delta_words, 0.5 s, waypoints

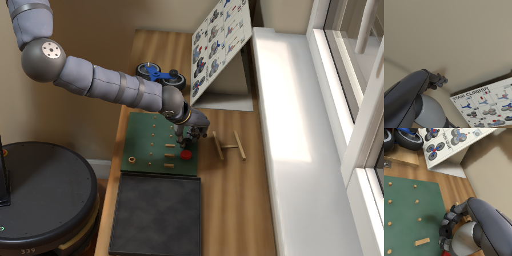R 66 1024 1215, 0 100 0, 66 0 75, 19, tips 15 30 124, 24 63 125, 6 64 125, -10 40 62, -21 39 56. L 102 503 1656, 0 100 0, -97 0 -24, 96, tips 15 12 123, 21 -106 124, 4 -106 125, -13 -107 122, -28 -104 102. Camera 1815, 5 63 78, 100 -8 0

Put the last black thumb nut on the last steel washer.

R left 24 up 37 away 62 ccw 15 close 15t502514496i499493498m500492497r500501496l500501496 L right 0
